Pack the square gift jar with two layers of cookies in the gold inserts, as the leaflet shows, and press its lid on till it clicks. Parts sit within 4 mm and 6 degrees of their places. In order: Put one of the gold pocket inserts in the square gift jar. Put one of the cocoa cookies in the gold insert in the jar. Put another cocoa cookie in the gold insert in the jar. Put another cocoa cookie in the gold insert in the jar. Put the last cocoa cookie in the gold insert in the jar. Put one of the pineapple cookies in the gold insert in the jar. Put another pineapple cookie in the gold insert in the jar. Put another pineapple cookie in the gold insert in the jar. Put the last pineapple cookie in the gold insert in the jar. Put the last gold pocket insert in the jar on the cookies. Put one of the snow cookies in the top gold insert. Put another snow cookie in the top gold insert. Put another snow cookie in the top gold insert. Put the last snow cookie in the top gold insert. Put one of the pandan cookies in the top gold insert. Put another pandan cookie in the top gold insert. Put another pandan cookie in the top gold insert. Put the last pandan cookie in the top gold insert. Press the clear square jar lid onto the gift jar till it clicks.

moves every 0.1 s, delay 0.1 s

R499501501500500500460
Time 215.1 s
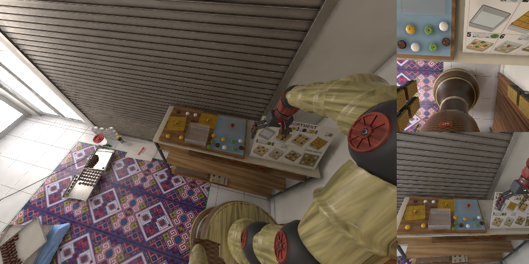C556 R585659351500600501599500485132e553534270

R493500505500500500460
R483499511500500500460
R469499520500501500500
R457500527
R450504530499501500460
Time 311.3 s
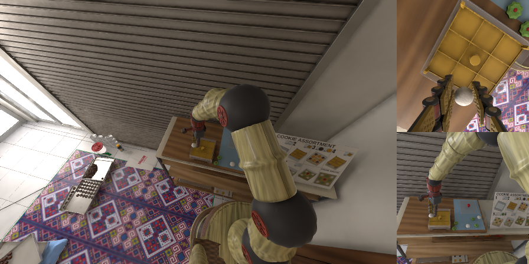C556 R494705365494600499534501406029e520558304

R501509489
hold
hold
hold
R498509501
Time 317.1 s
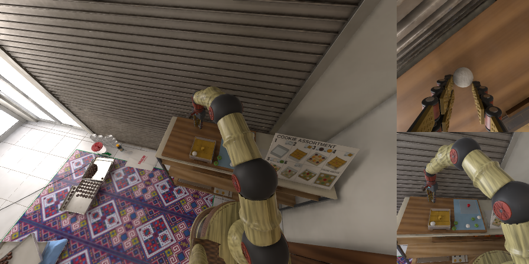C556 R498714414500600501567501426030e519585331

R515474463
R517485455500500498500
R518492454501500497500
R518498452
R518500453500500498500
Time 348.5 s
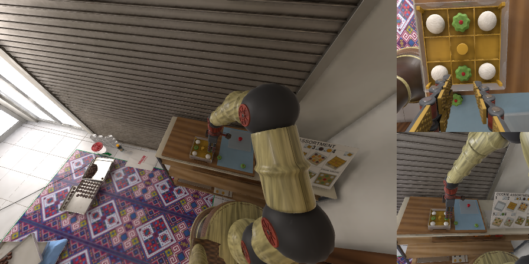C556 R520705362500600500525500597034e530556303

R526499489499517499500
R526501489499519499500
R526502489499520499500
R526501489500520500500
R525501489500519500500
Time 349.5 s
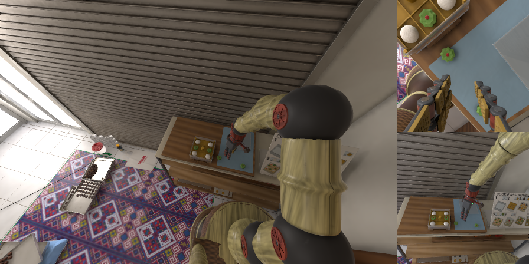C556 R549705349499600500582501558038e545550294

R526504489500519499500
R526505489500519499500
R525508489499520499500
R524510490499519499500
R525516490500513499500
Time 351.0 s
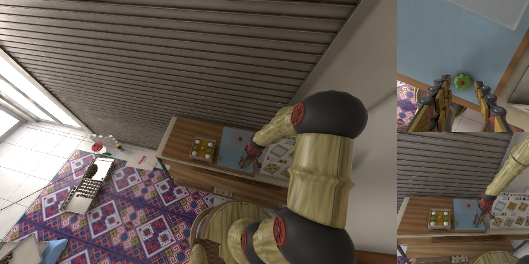C556 R570718339500600500598500521038e557556298

R499508502
R499512502
R498514502
R498511501
R499507501
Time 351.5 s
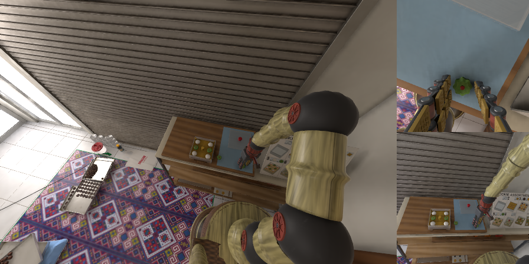C556 R570723340500600500598500521038e558559301

R499503501
hold
hold
R499501501500500500491
hold
hold
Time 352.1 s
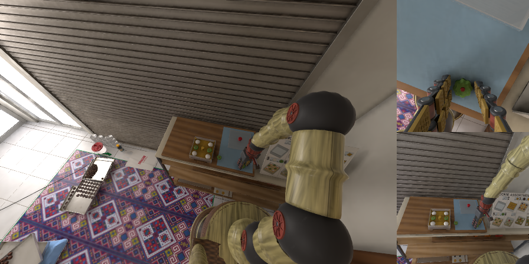C556 R570724340500600500598500521038e558560302

hold
hold
hold
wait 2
R499491502
R497480503
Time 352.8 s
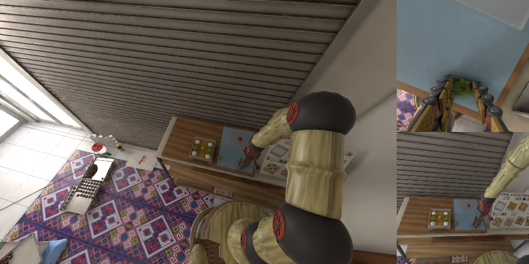C556 R570723339500600500598500521032e558559301

R491466507
R482460511499501500500
R471464520499504500500
R461475525499507500500
R454487529499509500500
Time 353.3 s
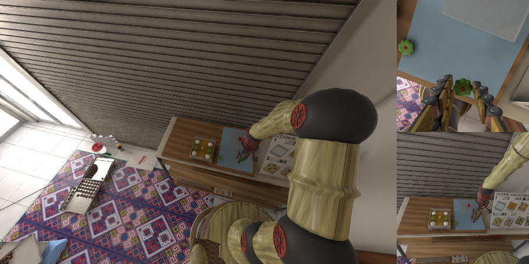C556 R560706346500600500599500516032e550550293

R452493532500510500500
R451499531500511501500
R451500531500512501500
R451501531500512501500
R451502531500512501500
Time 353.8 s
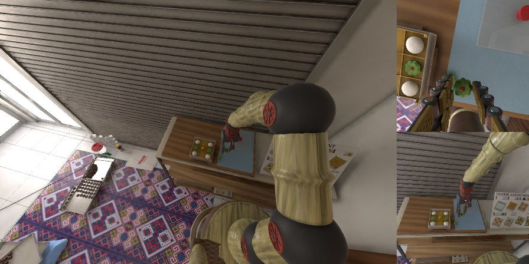C556 R536703361501600500600499497032e538553300

R451502531500512501500
R451502531500511501500
R453503530500510501500
R457505527500509501500
R467509521501506501500
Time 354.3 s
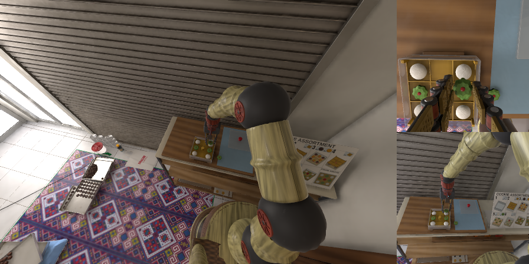C556 R513704375500600500598500478032e527560309

R478512514
R489510508
R495505504500500500500
hold
Re505490501
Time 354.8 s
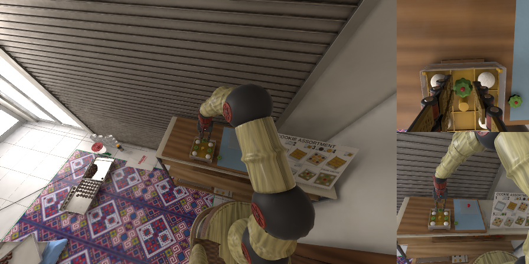C556 R507707378500600500597500476032e524563312

R499501501
hold
hold
R500509501
R500517501
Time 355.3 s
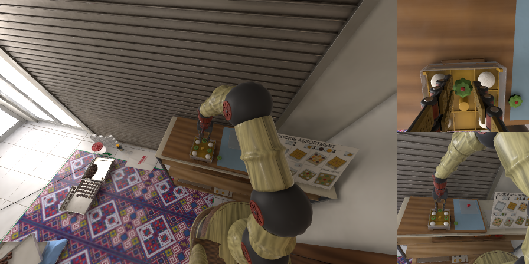C556 R507708378500600500597500476032e524563313

R500522501
R499519502
R499513501
R499507501500500500503
hold
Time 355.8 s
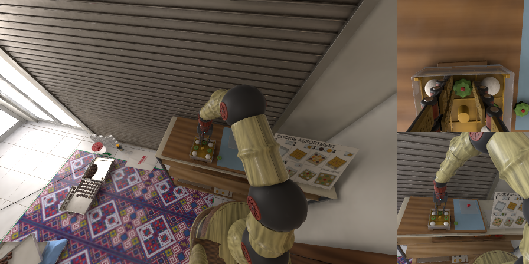C556 R507715378500600500597500476032e523567316

hold
hold
hold
hold
R499491501
R500481500
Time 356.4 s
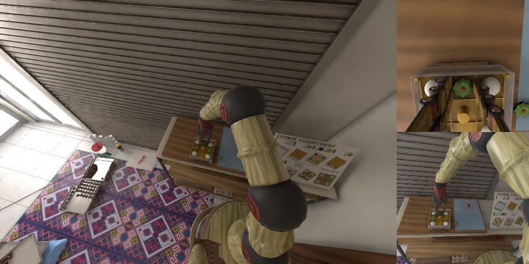C556 R507714378500600500597500476035e523567316

R506474495
R515476487500500500504
R526484477
R535493468
R539500463
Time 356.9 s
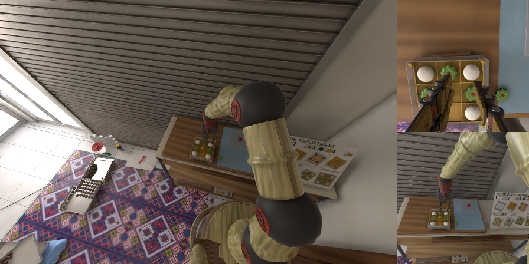C556 R517704369500600501597501476035e530557306

R538501464
R530502471
R522506479
R513518488499501499500
R507531494
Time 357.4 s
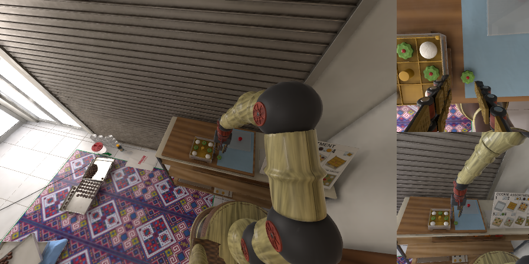C556 R531707356499600501597501476039e536553300

R502535497
R500528501
R499516501
hold
hold
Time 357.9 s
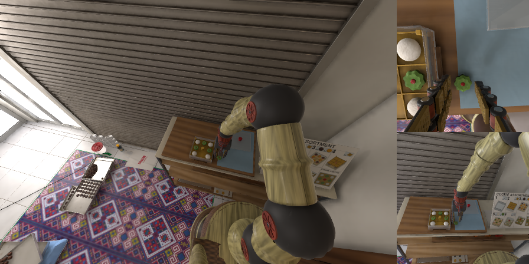C556 R532718355500600500597500475039e536559306

hold
R500507501
R500512501
R499515501
R499513501
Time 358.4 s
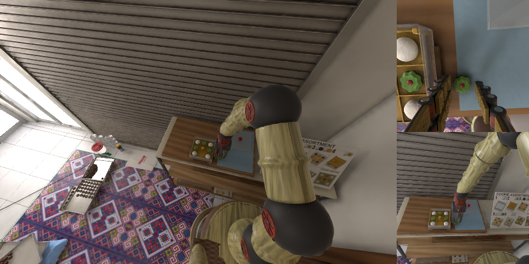C556 R533721355500600500597500475039e536561308

R499509501
R499505501
hold
hold
R499501502500500500490
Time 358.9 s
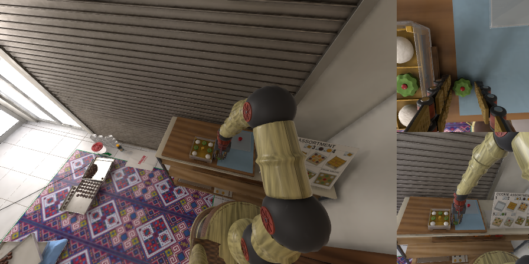C556 R532724355500600500597500475039e536563310

hold
hold
hold
hold
hold
R499501501
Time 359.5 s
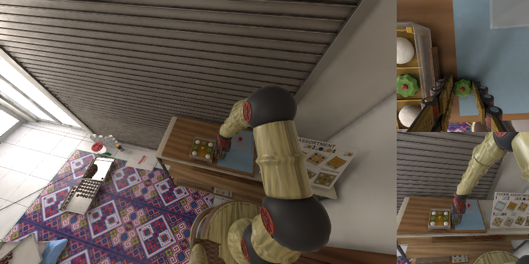C556 R532724355500600500597500475031e536563310

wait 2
R499489501
R499476501
R498460502
R496455500
R490463503
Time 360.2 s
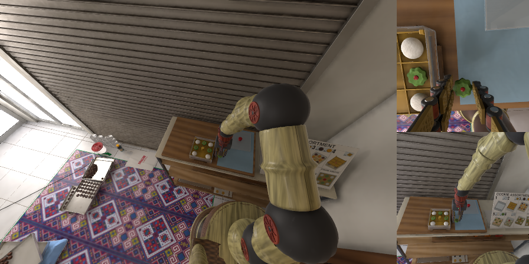C556 R532710355500600501597500475031e536554300

R484479502
R469493503
R455499504
R445502503
R444504503
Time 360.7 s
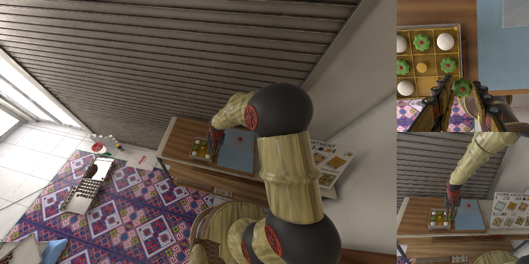C556 R515704355500600500597500475031e528552298

R455508503
R469512502
R485509502
R494504502
hold
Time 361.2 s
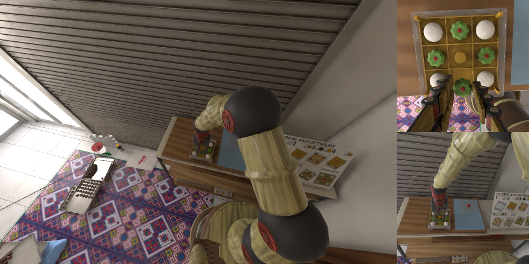C556 R502707356500600500597500475031e521555300

hold
R499510501
R499518501500499501500
R499522501
R499518502500500500500
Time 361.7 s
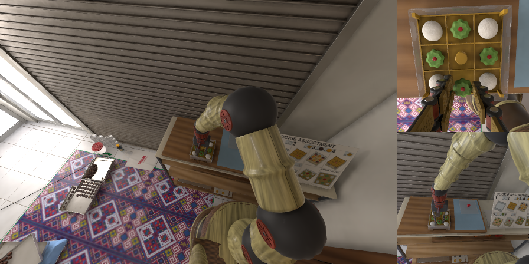C556 R501712356499600500597501476031e521558303

R499513501
R499507501500500500503
hold
hold
hold
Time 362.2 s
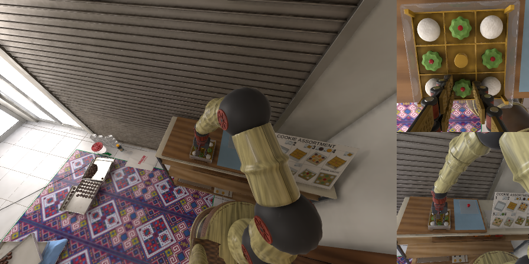C556 R501715356499600500597501476031e520560305

hold
hold
hold
R499490501
R501479502
R510473507
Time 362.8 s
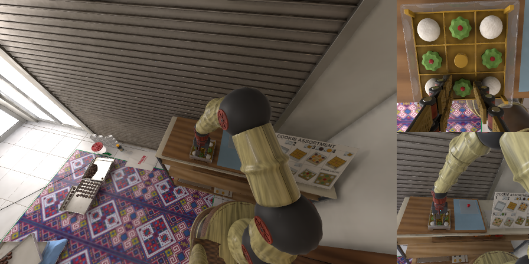C556 R502713355499600500597501476034e521558302

R524477512500500499507
R538486520
R548495525499500500500
R553501527
R554502527
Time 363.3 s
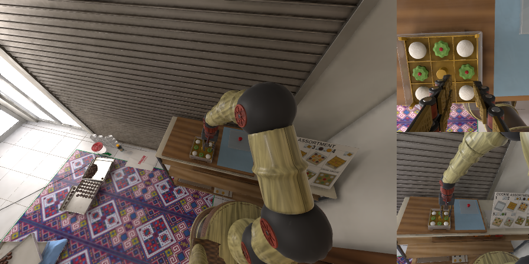C556 R519704364499600500597501476034e532555304

R554501527
R553501526500499499500
R553502526
R553503527
R552505526
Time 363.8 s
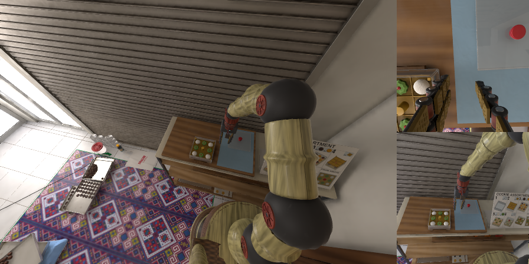C556 R546705377498600499597502477041e546559311

R549508525501499499500
R545513522
R540518520
R528523515
R516524510
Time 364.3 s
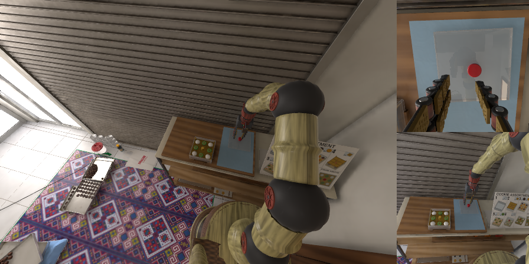C556 R569710387498600500597502478041e557568319

R505516504
R501507501
hold
hold
R499508502500500499500
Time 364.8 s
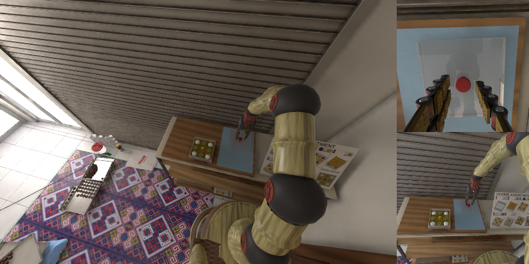C556 R572715388499600500597501478041e558570321

R499514502
R498518501
R499515501
R499510500
R499505501
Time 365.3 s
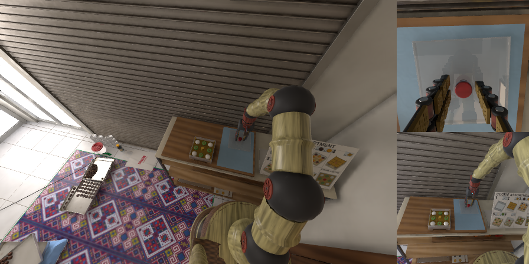C556 R572721388500600500597500478041e558574323

Re508499504
R499502501
hold
R499502501500500500474
hold
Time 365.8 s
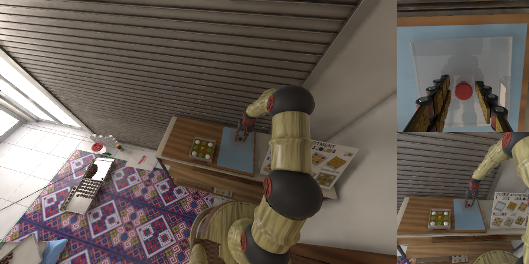C556 R572722389500600500597500478041e558574324

hold
hold
hold
hold
hold
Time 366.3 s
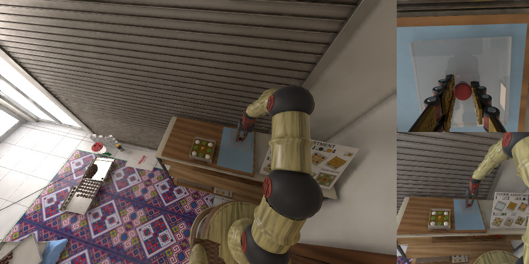C556 R572722389500600501597500478026e558574324

hold
hold
hold
R499491500
R499479501
R499465502
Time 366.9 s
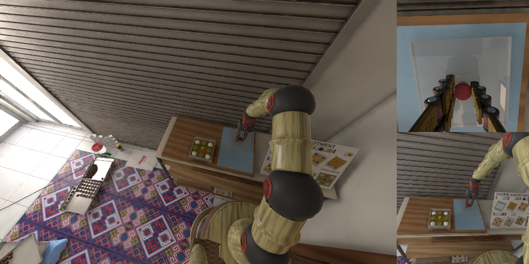C556 R572718388500600501598501478025e557571322

R496460500
R483465496
R467476491
R454489486
R447496485500500500500
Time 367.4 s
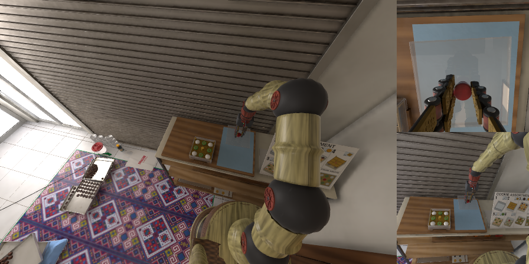C556 R561703385500600501597500478025e550560313

R445500483501501501500
R445501483
R445501483501501502500
R445501483
R445501483
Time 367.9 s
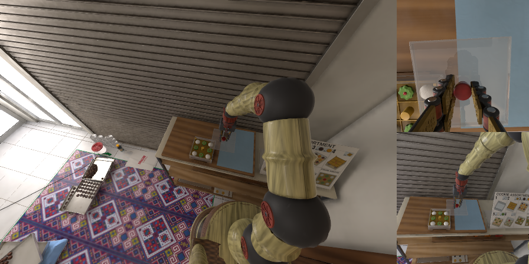C556 R533703375499600503597502476025e538556307

R445501483500500502500
R446502484501501502500
R450502485
R460505488
R471507492
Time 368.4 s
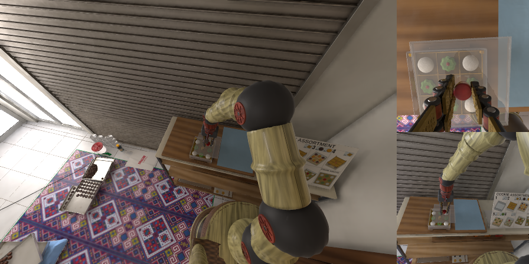C556 R509703367498600505597503476025e526555303

R485506497
R495503501500500501500
R499501502
hold
hold
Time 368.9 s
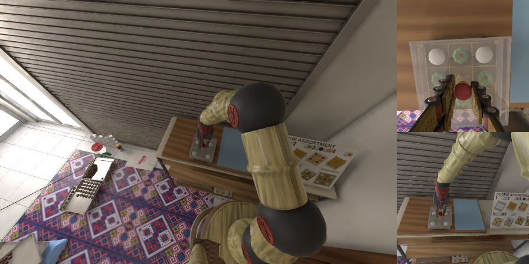C556 R505705366497600505597504476025e524556303

R499504502
R499507503500501500500
R499508503
R499506502
R498504503
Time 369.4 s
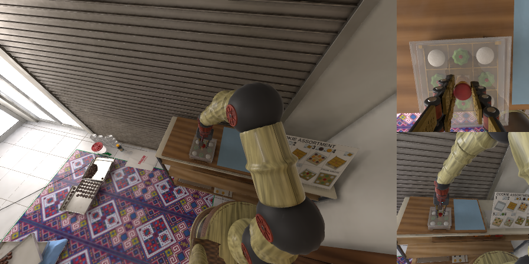C556 R505707366497600505597504475025e524557304

R496503505
R496503506498500499500
R497504504497500498500
R498505504497500499500
R498505503498501499500
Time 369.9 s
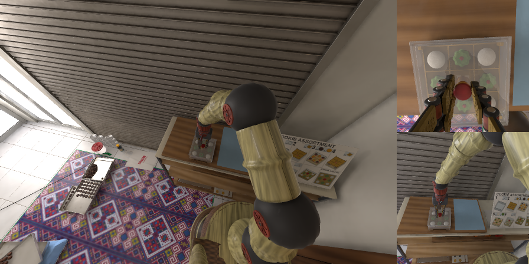C556 R504708367499600501597501475025e522559307

R499504502
R499502501
R499502501500500500500
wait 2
R499505501
R499508501
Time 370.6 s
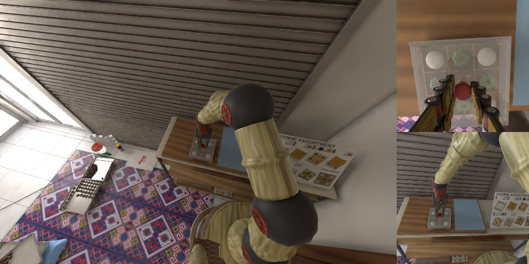C556 R504709367500600500597500475025e522560308

R499512501
R499515501
R499515501
hold
R499510501
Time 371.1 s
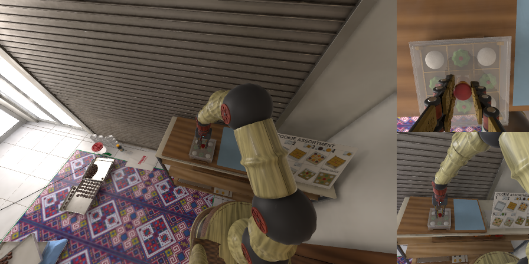C555 R504710369500600500597500475025e522561310

R499505501
R499502501
R499499501
R499497501
R498496501
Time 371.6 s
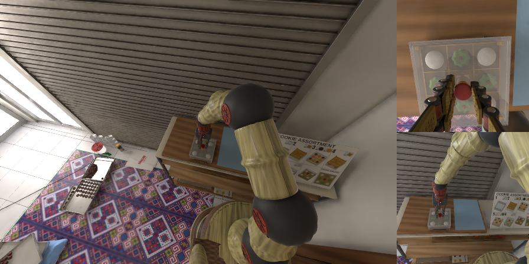C556 R504709367500600500597500475025e522560308

R498496501
hold
hold
hold
R499502502
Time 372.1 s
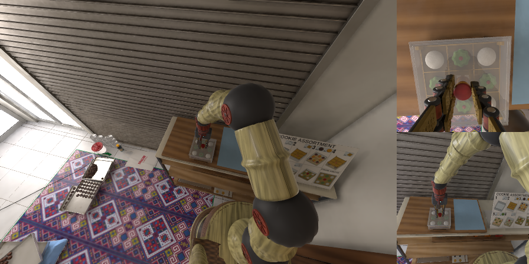C556 R504708367500600500597500475025e522559307

R499504502
R499505502
R499503501500500500514
R499501501
hold
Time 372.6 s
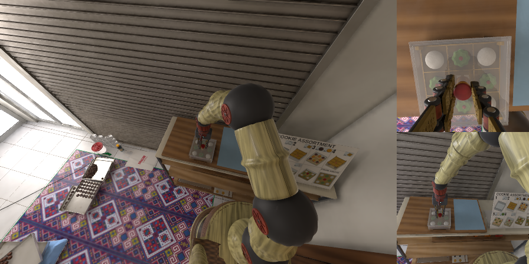C556 R504709367500600500597500475025e522560308

hold
hold
hold
R499500501
R499494501
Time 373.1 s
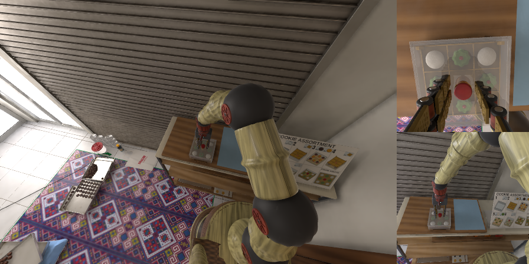C556 R504709367500600500597500475040e522560308

R499484502
R499470502
R499461501
R499455501
R499457501
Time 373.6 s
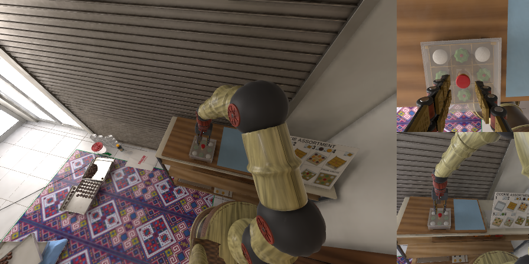C556 R504693367500600501597501475040e525551299

R499465502
R499476503
R499489502
R499497502
hold
